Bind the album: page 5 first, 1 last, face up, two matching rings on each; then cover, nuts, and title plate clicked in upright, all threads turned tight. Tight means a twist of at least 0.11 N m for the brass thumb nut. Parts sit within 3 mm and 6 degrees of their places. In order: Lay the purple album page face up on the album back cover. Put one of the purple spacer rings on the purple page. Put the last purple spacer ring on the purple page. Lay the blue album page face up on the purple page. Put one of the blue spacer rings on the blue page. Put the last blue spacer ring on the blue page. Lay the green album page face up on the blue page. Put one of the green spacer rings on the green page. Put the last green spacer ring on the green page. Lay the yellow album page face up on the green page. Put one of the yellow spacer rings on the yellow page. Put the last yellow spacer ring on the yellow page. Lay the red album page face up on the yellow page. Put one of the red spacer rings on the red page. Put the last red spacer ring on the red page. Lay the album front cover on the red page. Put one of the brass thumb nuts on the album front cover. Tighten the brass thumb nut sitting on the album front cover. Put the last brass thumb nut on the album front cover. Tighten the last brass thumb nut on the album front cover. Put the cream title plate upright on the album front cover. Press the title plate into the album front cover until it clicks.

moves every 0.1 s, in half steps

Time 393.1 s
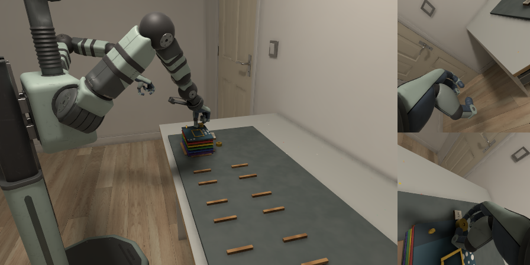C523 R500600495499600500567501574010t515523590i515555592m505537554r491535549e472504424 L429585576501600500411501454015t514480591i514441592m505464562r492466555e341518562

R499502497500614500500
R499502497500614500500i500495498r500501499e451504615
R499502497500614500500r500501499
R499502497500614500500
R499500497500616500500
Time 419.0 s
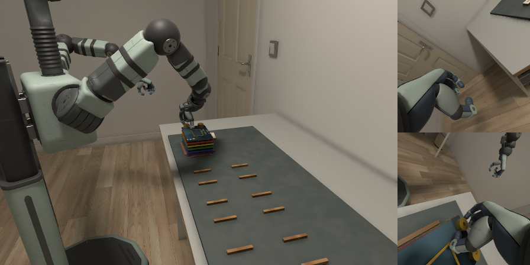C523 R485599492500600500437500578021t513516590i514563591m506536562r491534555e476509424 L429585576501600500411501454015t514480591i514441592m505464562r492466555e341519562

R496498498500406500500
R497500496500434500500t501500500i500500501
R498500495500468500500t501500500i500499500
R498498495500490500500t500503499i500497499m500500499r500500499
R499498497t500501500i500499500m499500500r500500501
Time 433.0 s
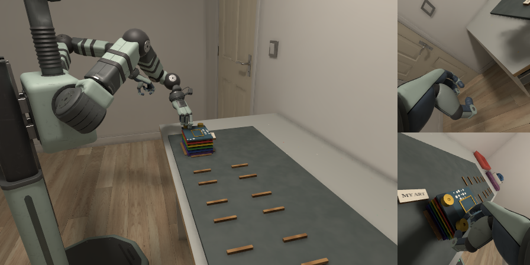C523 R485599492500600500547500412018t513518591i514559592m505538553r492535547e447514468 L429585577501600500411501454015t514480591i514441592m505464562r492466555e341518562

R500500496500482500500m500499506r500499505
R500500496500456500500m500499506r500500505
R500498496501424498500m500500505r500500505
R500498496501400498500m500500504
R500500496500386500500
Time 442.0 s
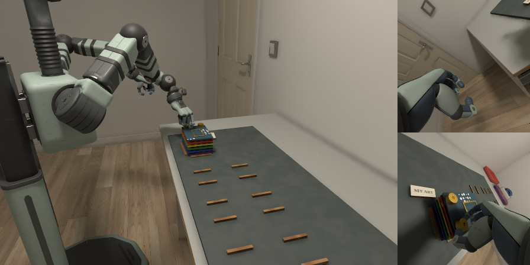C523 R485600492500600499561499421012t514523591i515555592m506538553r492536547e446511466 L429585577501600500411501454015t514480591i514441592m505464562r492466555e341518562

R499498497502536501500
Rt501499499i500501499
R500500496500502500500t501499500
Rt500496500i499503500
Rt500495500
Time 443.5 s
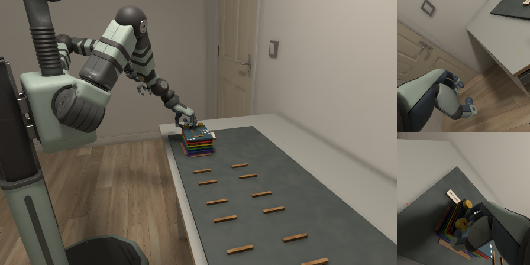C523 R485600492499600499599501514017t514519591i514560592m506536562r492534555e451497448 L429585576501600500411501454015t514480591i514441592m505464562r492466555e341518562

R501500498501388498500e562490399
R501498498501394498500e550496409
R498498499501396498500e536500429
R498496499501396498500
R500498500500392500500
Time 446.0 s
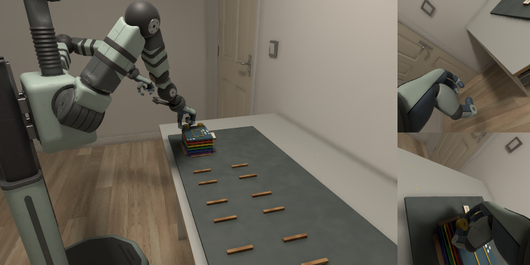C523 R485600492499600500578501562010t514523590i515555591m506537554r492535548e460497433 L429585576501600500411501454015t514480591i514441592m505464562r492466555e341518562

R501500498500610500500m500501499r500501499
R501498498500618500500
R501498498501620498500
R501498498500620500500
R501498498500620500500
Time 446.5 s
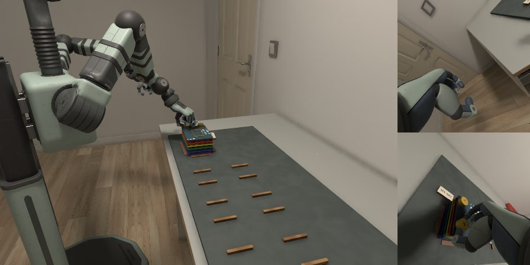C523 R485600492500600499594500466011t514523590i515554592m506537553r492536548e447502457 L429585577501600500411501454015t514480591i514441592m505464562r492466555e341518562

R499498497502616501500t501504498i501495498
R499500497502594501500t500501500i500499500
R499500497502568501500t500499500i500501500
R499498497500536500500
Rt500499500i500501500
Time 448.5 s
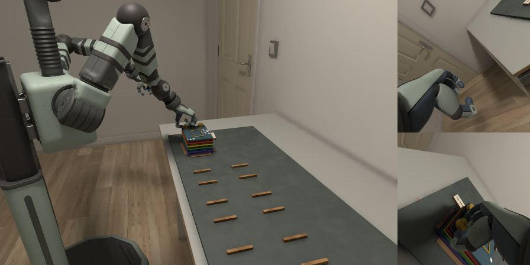C523 R485600492499600499593501537015t514520591i514557592m506536562r492534555e454496442 L429585577501600500411501454015t514480591i514441592m505464562r492466555e341519562

R501498498501416498500e568510407
R499498497501444498500t500501500i500499500
R498500499501490498500t499500499i500497498
R498500499500536500500t500502498i501494497m500500498r500501498
R498500499499574502500t500504498i501493497m500500497r500500497
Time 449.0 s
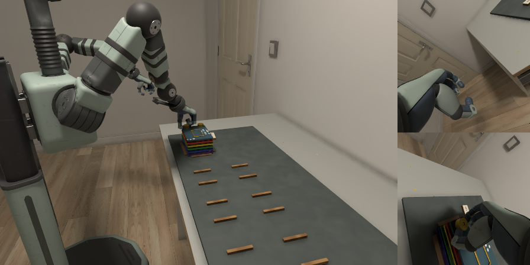C523 R485600492500600500578500563011t514522590i515555591m506536562r492534555e461497432 L429585576501600500411501454015t514480591i514441592m505464562r492466555e341519562

R498498499499596502500
R499498497500606500500t500506498i501493497m500500497r500500498
R499498497501608498500t501506498m500500497r500500498
R499498497501610498500r500500498
R499498497500610500500i501492497m500500497r500500498
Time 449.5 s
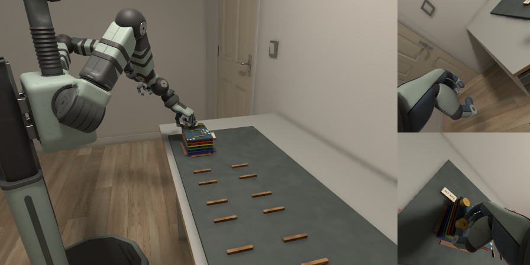C523 R485600491500600500597500477010t514523591i515554592m506536557r492534551e448501455 L429585577501600500411501454015t514480591i514441592m505464562r492466555e341519562

R501498498500608500500
R500498500500602500500t501504498i501495498r500500499
R500498500500584500500t500501499i500499499m500500501r500500501
R500500500500562500500t500499500i500501500m500500502
R499500497500534500500
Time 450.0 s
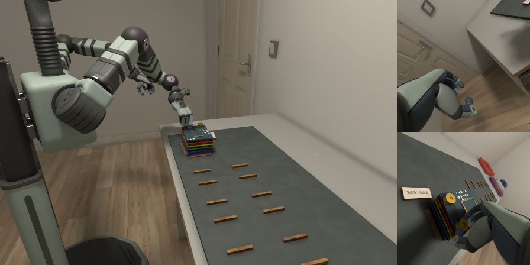C523 R485600492500600500552500414011t513522591i514555592m506536556r492534550e447513468 L429585577501600500411501454015t514480591i514441592m505464562r492466555e341518562

Rt500498500i500501500
hold
R499498497t500496500i499503499
Rt500496500i499504500
Rt500498500m500500501r500500501
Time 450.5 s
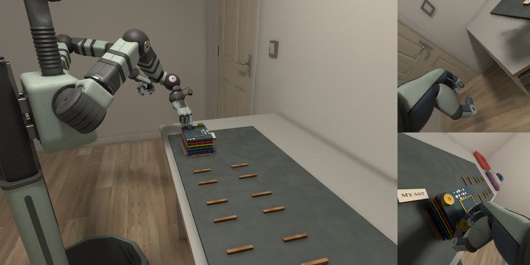C523 R485600492500600500547500412017t513518591i514558592m506536557r492534551e447514468 L429585576501600500411501454015t514480591i514441592m505464562r492466555e341518562

R499500497500494500500i500502500m500500503r500500503
R500498496500472500500t501501500m500500504r500500503
R500498496500444500500m500500504r500500503
R500498496502414501500r500500502
R500500496502392501500
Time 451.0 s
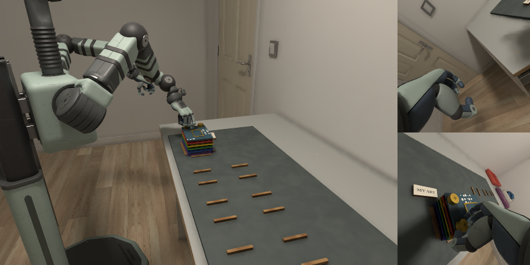C523 R485600492500600499576500435018t514518591i514560592m506536562r492534555e447507463 L429585577501600500411501454015t514480591i514441592m505464562r492466555e341518562

R502500496501382498500
R501500498501382498500e525456429
R500500500500382500500
R501498498502384501500
R501498498502390501500e561490396
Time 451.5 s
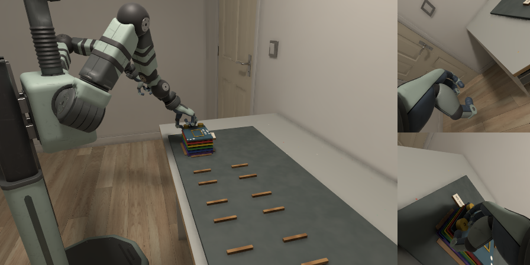C523 R485600492499600499594501534018t514518591i514560592m506536562r492534555e454496443 L429585577501600500411501454015t514480591i514441592m505464562r492466555e341518562

R499498497501394498500e548496408
R498498499501396498500e535502428
R500496500501396498500
R500498500500392500500
R501500498500386500500
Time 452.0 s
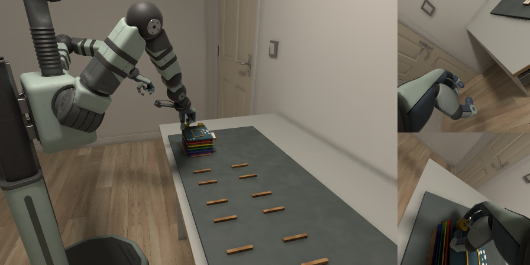C523 R485600492500600499528501596018t514518591i514560592m506536562r492534555e466499422 L429585577501600500411501454015t514480591i514441592m505464562r492466555e341519562

R501500498501380498500
R500498500503380499500
R497498501500380500500t500504500i500496500
R496498500500380500500t500505500i500495500
R496500498500394500500i500495500
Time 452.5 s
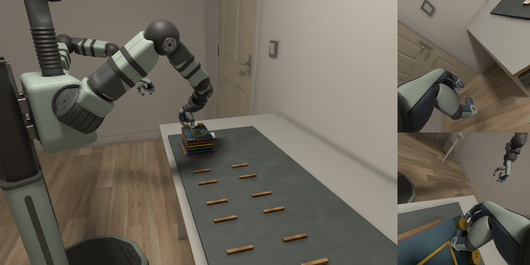C523 R485600492500600500429500571013t514521591i514557592m506536562r492534555e475509428 L429585576501600500411501454015t514480591i514441592m505464562r492466555e341519562

R497500496500420500500
R497500496498466499500t500499499i500498499
R497500496500518500500t500501499i501496498m500500499r500500499
R498500495500566500500t500504498i501494497m500500497r500500497
R500500496500600500500
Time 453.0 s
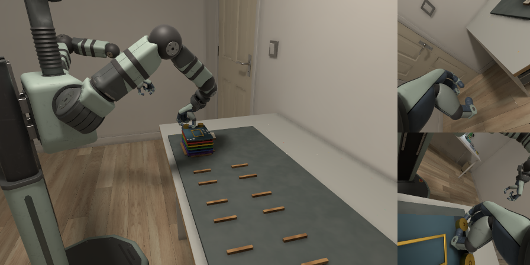C523 R485600492500600500420500560011t514522590i515555591m506536561r492534554e475511431 L429585577501600500411501454015t514480591i514441592m505464562r492466555e340519562

R500498496500602500500t501506498i501494498m500500497
R500498496502582501500m500500497r500500498
R500498496502552501500r500500498
Rt501504499m500500497r500500498
R499500497500506500500t501502499i501496499r500500498
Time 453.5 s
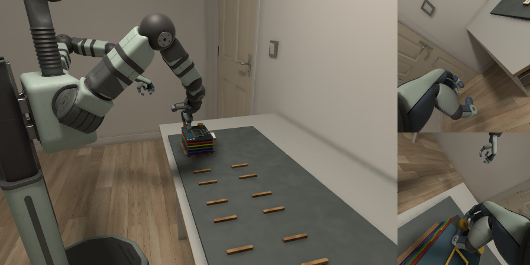C523 R485600492500600500469500595010t514523590i515555591m506536556r492534550e472504421 L429585576501600500411501454015t514480591i514441592m505464562r492466555e341519562

Rt501501499i500497499m500501498r500501498
Rm500501500r500501499
R499500497500510500500t501504498i501494498
R499500497500526500500t501506498i501492497m500500499
R499498497500540500500r500501499
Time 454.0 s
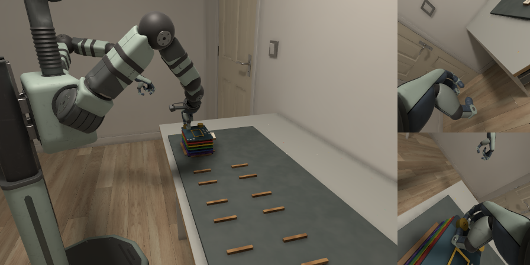C523 R485600492500600500478500598011t514523590i515555591m506537555r492535549e472504421 L429585576501600500411501454015t514480591i514441592m505464562r492466555e341519562

R499498497500544500500t501507498i501491497m500500498
R499498497500544500500
R499500497500542500500m500501499r500501499
R499500497500542500500
R499500497502544501500
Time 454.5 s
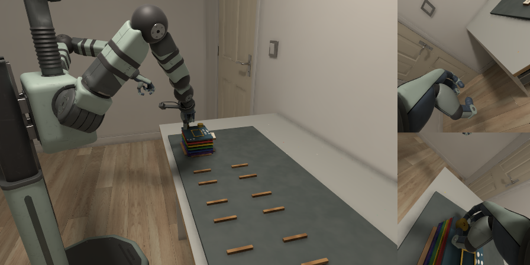C523 R485600492500600500517500599011t514523591i515554592m506538553r492536547e467500422 L429585576501600500411501454015t514480591i514441592m505464562r492466555e341519562

R499500497502544501500
R499500497500544500500t501508497
R499500497500542500500t501507497
R499500497500542500500
R499500497500544500500
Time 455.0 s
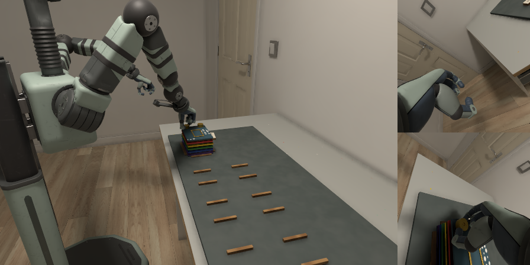C523 R485600492500600500553500585011t514523591i515554592m506538553r492537547e461496428 L429585576501600500411501454015t514480591i514441592m505464562r492466555e341519562

R499500497500544500500t501508497
R499500497500544500500e473494542
R501500498500544500500t501507497
R501500498502544501500
R501500498502544501500t501509496i502490495
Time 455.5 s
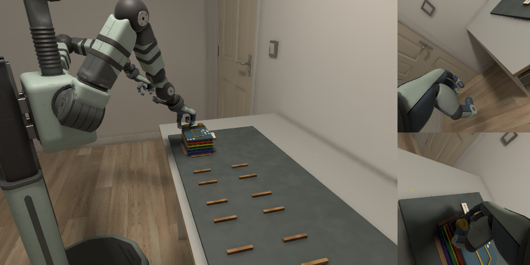C523 R485600492500600500582500558011t515523591i515554592m506538553r492537547e453494439 L429585576501600500411501454015t514480591i514441592m505464562r492466555e341518562

R501500498500544500500t500507497i501492496
R501500498500544500500t501509496i502490495
R499500497500544500500t501511496i502489495
R499500497500544500500t501513495i502487494
R499500497500544500500t502514494i503486493
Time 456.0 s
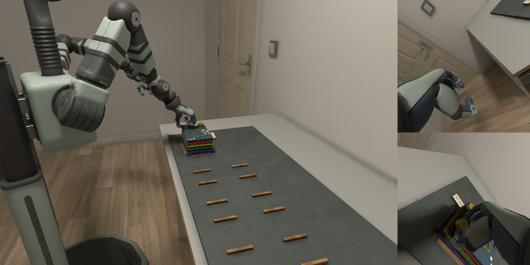C523 R485600492500600500598500522011t514523591i515554592m506538553r492537547e445495449 L429585577501600500411501454015t514480591i514441592m505464562r492466555e341518562

R499500497500544500500t501513495i502487494
R499500497502542501500t502514493i503486492
R501500498502542501500t502513494i502488493e508520523
R499500497500544500500t502511495i502489494r500500499e516522520
R500498500500544500500t502513494i500488494
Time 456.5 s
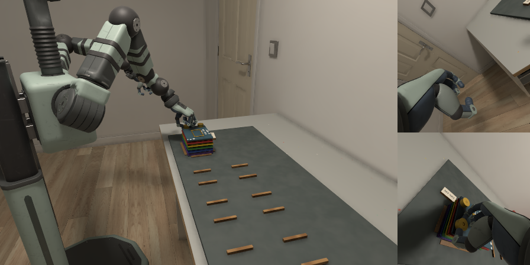C523 R485600491500600500599500483011t514523591i516554592m506538553r492537547e444499456 L429585576501600500411501454015t514480591i514441592m505464562r492466555e341518562

R500498500500542500500t502514493i501486493
R501498498500542500500t502513494i502488494
R501498498500544500500t503514493i503486492e518528521
R501498498500544500500t503516492i503485491
R501498498502544501500t503517492i502484491
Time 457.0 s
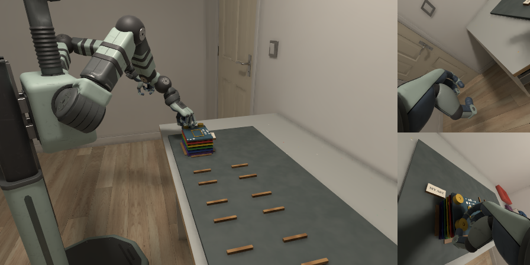C523 R485600491500600499584500446010t514523591i518554592m506538553r492537546e446505461 L429585576501600500411501454015t514480591i514441592m505464562r492466555e341518562

R500498500501542498500
R502498501500542500500
R501498498500542500500t504512495i499488494
R499498497502542501500t504507496i500492496m500500499
R499498497500540500500t504509495i501491495e507532520
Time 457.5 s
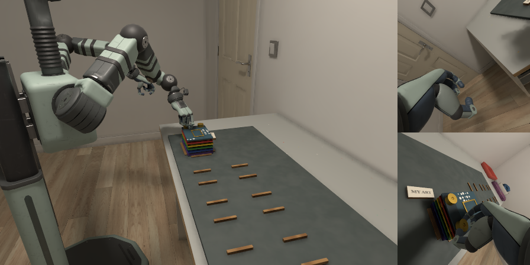C523 R485600492500600500558500419011t513523591i514554592m506538553r492537546e446511467 L429585577501600500411501454015t514480591i514441592m505464562r492466555e341518562

R499498497500528500500t504508496i502492496
Rt503510495i502490495
R499498497t503512495i502488494m500500501
R499498497500500500500t503513494i502487493
Rt504515493i503485492
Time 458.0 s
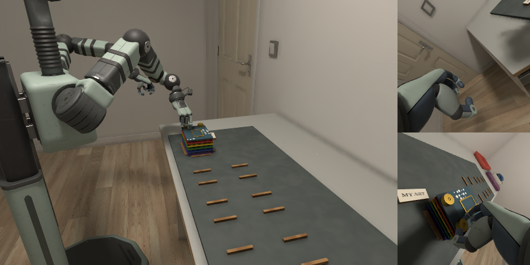C523 R485600492500600500547500412011t514523591i514554592m506538553r492537546e447514468 L429585576501600500411501454015t514480591i514441592m505464562r492466555e341518562

Rt504516492i503485491
R501498498500496500500t501508497i500492497
R501500498500492500500t499500500i498500500
R499498497500492500500t499499500i499501500
Ri500501500
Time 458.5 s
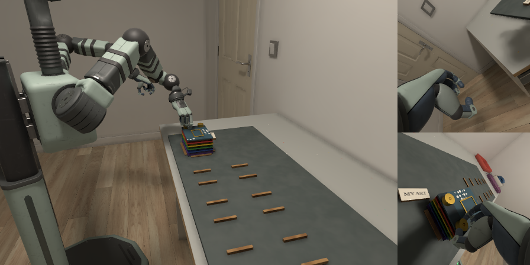C523 R485600492500600499551500414012t514523591i514555592m506538553r492537546e447513468 L429585577501600500411501454015t514480591i514441592m505464562r492466555e341518562

R500498496502498501500t500498500i500501500
Rt500498500i500501500
Rt500494499i499506499m500500501r500500501
R499500497t500493500i499507499m500499504r500499504
Rt500496499i499505499m500500505r500499505
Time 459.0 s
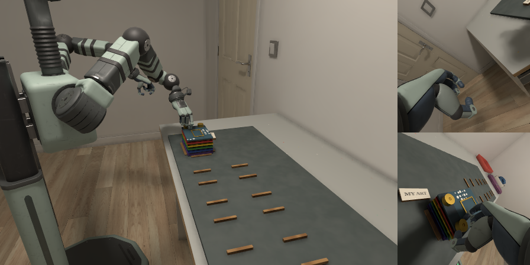C523 R485600492500600500552500414020t513517591i514561592m506538554r492536548e447513467 L429585577501600500411501454015t514480591i514441592m505464562r492466555e341518562

Rt500499500i500502500m500500505r500499504
Ri500499500m500499506r500498506
R499498497500486500500t500502500i500499500
R499498497500464500500t500503499i500497499r500499503
R499498497501434498500t500502500i500498500
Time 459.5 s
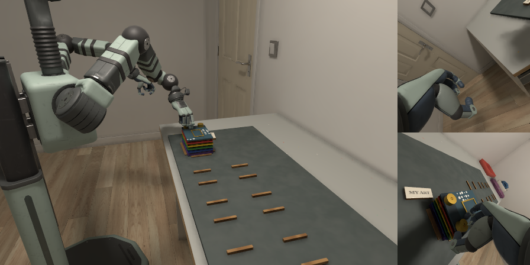C523 R485600492499600500561500421020t513517590i514561591m506536562r492534555e447511466 L429585577501600500411501454015t514480591i514441592m505464562r492466555e341518562

R500500496501408498500
R500500496500392500500t500503500i500497500m500500499r500500499
R499500497500388500500t501500500i500499500m499500500r500500501e517456434
R501500498500388500500t501500500i500501500
R501500498502386501500m500500501r500500501
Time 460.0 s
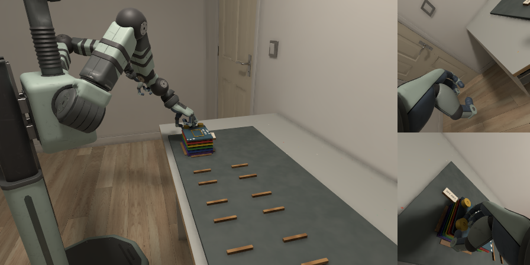C523 R485600492500600499600500501017t514518590i514559591m505536562r492534556e450499451 L429585576501600500411501454015t514480591i514441592m505464562r492466555e341519562

R501498498503390499500
R501498498501396498500
R501498498501406498500e561508405
R500498500501422498500
R500498500501444498500t500503500i500497500
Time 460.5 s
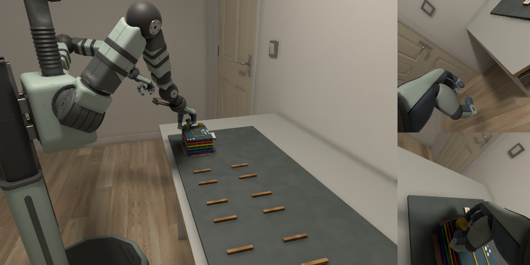C523 R485600492500600500563500577018t514518590i514560591m505536562r492534556e464498427 L429585576501600500411501454015t514480591i514441592m505464562r492466555e341519562

R498498499500472500500t500505500i500495500
R499498497500490500500
Ri500496500
Rt500498500i500499500
Rt500501499i501497498m500500499r500500499
Rt500504498i501495497m500500497r500500497
hold
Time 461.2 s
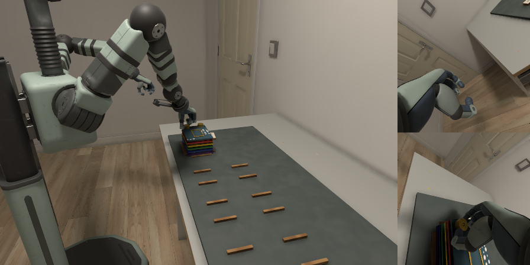C523 R485600492500600500553500585011t514522590i515555591m505536561r492534554e467499423 L429585577501600500411501454015t514480591i514441592m505464562r492466555e341519562

Ri501494499m500500497
Rt501504499m500500497r500500498
Rt501505499i501494498r500500498
Rm500500497r500500498
Ri501493497r500500498
Rm500500497r500500498
Rr500500498
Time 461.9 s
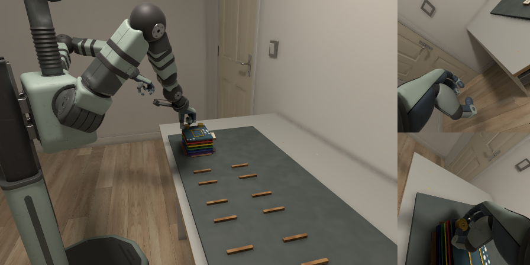C523 R485600492500600500553500585011t514523591i515555592m505536555r492534550e467499423 L429585576501600500411501454015t514480591i514441592m505464562r492466555e341519562

Rm500501498r500501498
hold
R496500498
Rm500501499r500501499
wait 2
R496500498500518500500t501507497i501491496
R496500498499536502500t501513494i502487493m500499501
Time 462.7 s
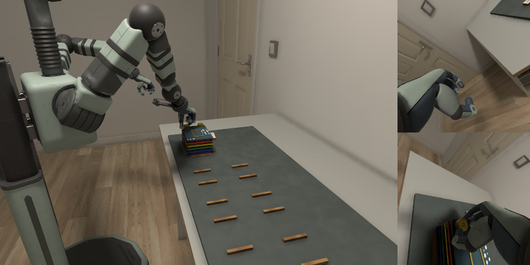C523 R485600492500600500559500580012t513523590i514555592m505538553r492535548e466498424 L429585576501600500411501454015t514480591i514441592m505464562r492466555e341519562

R496500498500544500500t502516493i503484491
R497500496500544500500t503516493r500501500
R497500496500544500500m500500499
R499502497500544500500t505516493i502483491r500501499
R499502497500546500500
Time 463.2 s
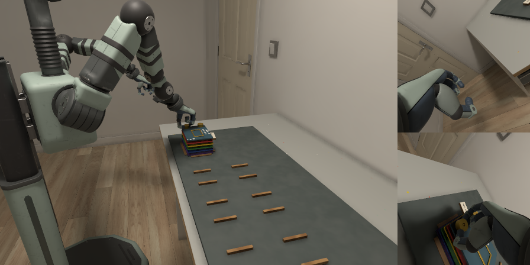C523 R485600492500600500585500552011t511523590i516555592m505537553r492537547e457496436 L429585576501600500411501454015t514480591i514441592m505464562r492466555e341519562

R499500497500546500500
R499502497499544502500
R499502497500544500500
R498500495500546500500t507516492
R498500495500544500500
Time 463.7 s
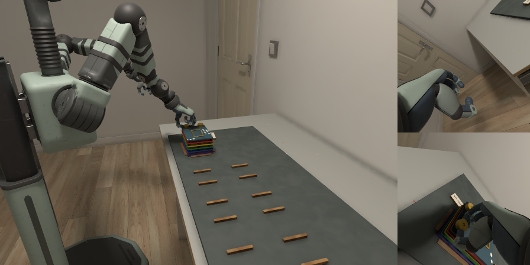C523 R485600492500600500599500515011t511523590i515555592m505537552r492537547e450496447 L429585577501600500411501454015t514480591i514441592m505464562r492466555e341519562

R499500497500534500500
R498500499500522500500
R498500499500516500500
R498500499500514500500
R499500502500514500500
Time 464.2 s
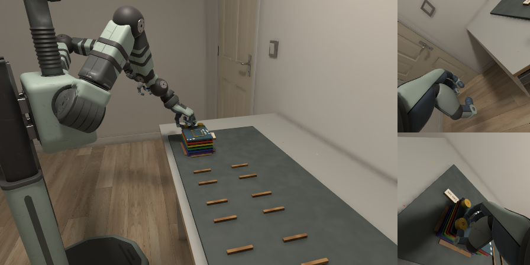C523 R485600491501600500600499496010t511523590i515554592m505537552r492537547e447498452 L429585576501600500411501454015t514480591i514441592m505464562r492466555e341519562

R499500502502516501500
R499500502502526501500t508516493i502485492
R500500500499538502500
R498498499499544502500
R498498499500542500500
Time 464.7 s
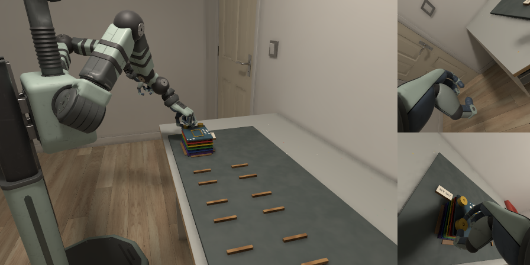C523 R485600492500600500595500469010t511523591i515554592m505537552r492537547e446501457 L429585577501600500411501454015t514480591i514441592m505464562r492466555e341519562

R498500499500532500500
R498500499500522500500
R498500499500516500500
R498500499500516500500t509516492
R498498499502516501500
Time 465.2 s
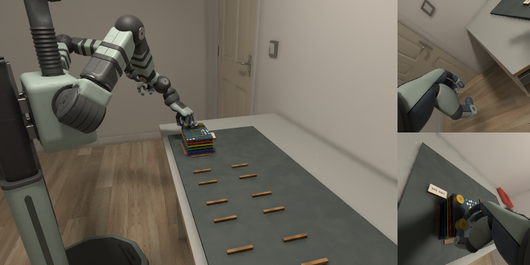C523 R485600492500600500588499452010t511524590i515554592m505537552r492537547e445504460 L429585576501600500411501454015t514480591i514441592m505464562r492466555e341519562

R498498499502516501500
R498498499500516500500
R499498497500496500500
hold
hold
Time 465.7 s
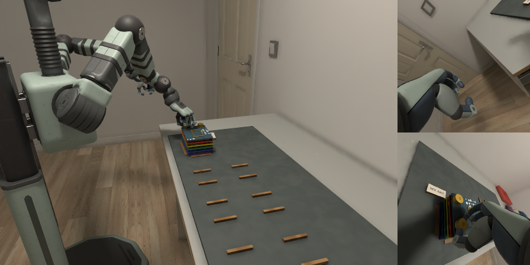C523 R485600491501600500587500450010t513523590i515554592m505537552r492537547e445504460 L429585576501600500411501454015t514480591i514441592m505464562r492466555e341519562

hold
hold
R501498498500494500500t504509496i501491496
R499498497500490500500t500501500i500499500
Rt500499500i500501500
R500500500500498500500
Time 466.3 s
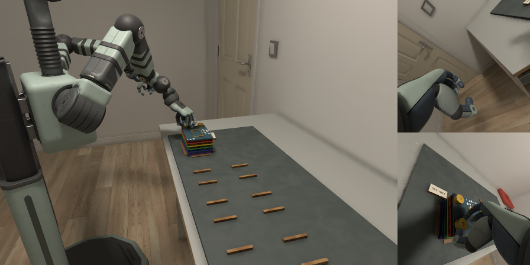C523 R485600492500600500589500455011t513523591i515555592m505537552r492537547e445503460 L429585577501600500411501454015t514480591i514441592m505464562r492466555e341519562

R501500498t500499500i500501500
Rt500498500i500501500
Rt500494501i500505500
Rt500492500i499507499m500499504r500499504
Rt500496499m500498506
